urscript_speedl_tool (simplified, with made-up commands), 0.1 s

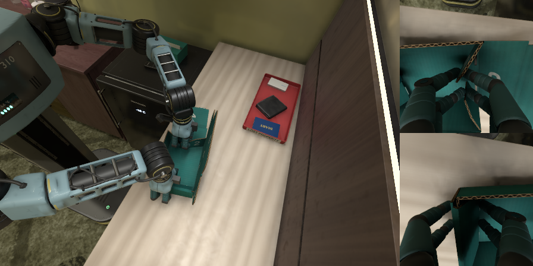R -84 646 195, 0 100 1, 24 -1 97, 39, tips 18 -28 131, 19 28 131, -19 29 132, -19 -28 131. L -31 632 361, 2 100 -7, 27 6 96, 0, tips 19 -1 128, 19 -16 130, -19 -8 127, -19 6 126. Base. Camera 1534, 4 84 54, 100 -4 0

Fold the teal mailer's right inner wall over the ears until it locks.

right: speedl(in_tool([0.000, 0.000, 0.000, 0.00, 0.00, 0.00]), a=5)
right: rq_move(166)
right: set_thumb([0.000, 0.000, 0.000])
right: set_index([0.000, 0.000, 0.000])
right: set_middle([0.000, 0.000, 0.000])
right: set_ring([0.000, 0.000, 0.000])
left: speedl(in_tool([0.000, 0.000, 0.000, 0.00, 0.00, 0.00]), a=5)
left: rq_move(255)
left: set_thumb([0.000, 0.000, 0.000])
left: set_index([0.000, 0.000, 0.000])
left: set_middle([0.000, 0.000, 0.000])
left: set_ring([0.000, 0.000, 0.000])
set_base([0.000, 0.000, 0.00])
